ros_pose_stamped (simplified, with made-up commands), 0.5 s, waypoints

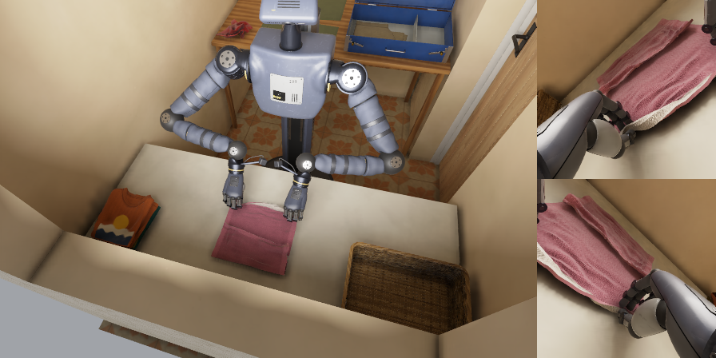R 459 -110 14, 11 1 -99, 99 10 11, 3, tips 16 41 121, 21 58 123, 4 61 124, -13 59 122, -28 61 109. L 456 98 15, 10 -1 -100, -99 11 -10, 4, tips 17 -42 121, 21 -60 125, 4 -61 124, -13 -59 122, -28 -61 110. Base. Camera 1022 234 1110, -53 -20 -82, -27 96 -6
right_pose: {position: {x: 0.4589, y: -0.1100, z: 0.0143}, orientation: {x: 0.670, y: 0.740, z: 0.038, w: 0.037}}
right_gripper: {position: 0.0030}
right_thumb: {thumb_x: 0.0163, thumb_y: 0.0414, thumb_z: 0.1212}
right_index: {index_x: 0.0208, index_y: 0.0582, index_z: 0.1233}
right_middle: {middle_x: 0.0042, middle_y: 0.0608, middle_z: 0.1238}
right_ring: {ring_x: -0.0128, ring_y: 0.0591, ring_z: 0.1217}
right_little: {little_x: -0.0276, little_y: 0.0609, little_z: 0.1093}
left_pose: {position: {x: 0.4564, y: 0.0976, z: 0.0146}, orientation: {x: -0.666, y: 0.744, z: -0.038, w: 0.032}}
left_gripper: {position: 0.0039}
left_thumb: {thumb_x: 0.0171, thumb_y: -0.0416, thumb_z: 0.1214}
left_index: {index_x: 0.0210, index_y: -0.0597, index_z: 0.1245}
left_middle: {middle_x: 0.0038, middle_y: -0.0614, middle_z: 0.1242}
left_ring: {ring_x: -0.0129, ring_y: -0.0589, ring_z: 0.1219}
left_little: {little_x: -0.0279, little_y: -0.0607, little_z: 0.1096}
base: {forward: 0.0000, left: 0.0000, turn_left: 0.000}

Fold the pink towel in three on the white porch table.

right_pose: {position: {x: 0.4633, y: -0.1109, z: 0.0123}, orientation: {x: 0.667, y: 0.743, z: 0.036, w: 0.032}}
right_gripper: {position: 0.0000}
right_thumb: {thumb_x: 0.0163, thumb_y: 0.0495, thumb_z: 0.1185}
right_index: {index_x: 0.0210, index_y: 0.0524, index_z: 0.1225}
right_middle: {middle_x: 0.0042, middle_y: 0.0569, middle_z: 0.1230}
right_ring: {ring_x: -0.0128, ring_y: 0.0565, ring_z: 0.1217}
right_little: {little_x: -0.0276, little_y: 0.0584, little_z: 0.1093}
left_pose: {position: {x: 0.4608, y: 0.0968, z: 0.0126}, orientation: {x: -0.666, y: 0.744, z: -0.035, w: 0.033}}
left_gripper: {position: 0.0000}
left_thumb: {thumb_x: 0.0163, thumb_y: -0.0501, thumb_z: 0.1186}
left_index: {index_x: 0.0202, index_y: -0.0528, index_z: 0.1226}
left_middle: {middle_x: 0.0038, middle_y: -0.0578, middle_z: 0.1232}
left_ring: {ring_x: -0.0129, ring_y: -0.0563, ring_z: 0.1219}
left_little: {little_x: -0.0270, little_y: -0.0585, little_z: 0.1096}
base: {forward: 0.0003, left: 0.0000, turn_left: 0.000}
